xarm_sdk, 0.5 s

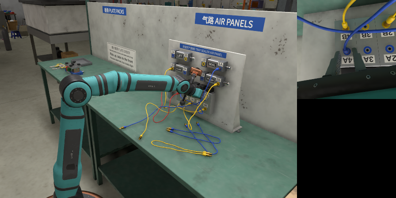R 878 181 1035, 79 22 -56, -36 92 -14, 28. Base. Camera 214 -944 1597, 25 88 -41, 96 -28 0
arm.set_servo_cartesian([877.8, 180.8, 1034.5, -165.9, 54.4, -147.0])
arm.set_gripper_position(219)
base.move(0.0, 0.0, 0.0)

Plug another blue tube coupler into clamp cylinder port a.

arm.set_servo_cartesian([808.5, 173.8, 1071.1, -167.1, 53.7, -139.3])
base.move(0.2, 0.1, 0.0)
